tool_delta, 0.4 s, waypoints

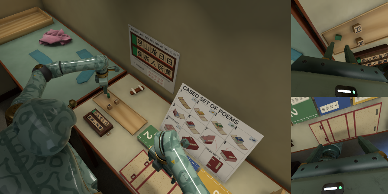R 69 779 290, -1 100 -1, 68 0 -73, 110. L -235 909 820, -1 100 -2, 18 -1 -98, 33. Base. Camera 994, 1 77 64, 100 -1 0

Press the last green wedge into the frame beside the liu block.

R500500500 L504493520501500493500 B500500500
